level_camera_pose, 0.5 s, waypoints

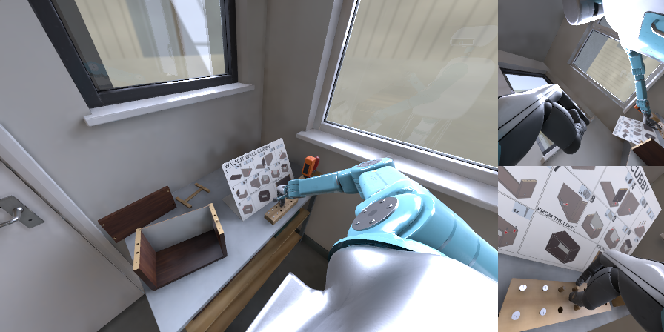R 163 664 580, 0 100 0, -13 0 99, 7, tips 15 31 125, 15 62 126, 6 44 75. L -339 299 30, 39 51 76, -36 85 -39, 0, tips 21 -44 80, 17 -48 124, 6 -44 74. Base. Head -44 37. Camera 1491, 0 59 80, 100 0 0
R541666395500600500487500599007t500500500i500500500m500500500 L415575257539551576464585461000t500500500i500500500m500500500 B500500500 E500500

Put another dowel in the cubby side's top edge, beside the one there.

R541666395500600500487500599000t500509500i501492500 E501500
